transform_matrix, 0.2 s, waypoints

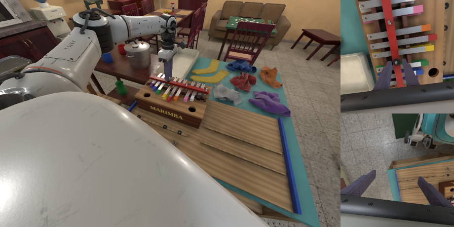R 304 -318 496, 0 0 -100, 0 100 0, 128. L 565 458 185, 0 0 -100, -95 -31 0, 31. Base. Head 42 52. Camera 126 51 585, 46 41 -78, 67 -74 0
right matrix: -1.000 0.000 0.000 0.304 0.000 1.000 0.000 -0.318 0.000 0.000 -1.000 0.496; gripper: 0.128
left matrix: 0.310 -0.951 -0.001 0.565 -0.951 -0.310 -0.003 0.458 0.003 0.002 -1.000 0.185; gripper: 0.031
base: 0.000 0.000 0.000
head: 0.732 0.901

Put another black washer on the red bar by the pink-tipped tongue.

right matrix: -1.000 0.000 0.001 0.305 0.000 1.000 0.000 -0.318 -0.001 0.000 -1.000 0.496
left matrix: 0.191 -0.982 -0.001 0.535 -0.982 -0.191 -0.003 0.432 0.003 0.002 -1.000 0.195; gripper: 0.038
head: 0.730 0.901
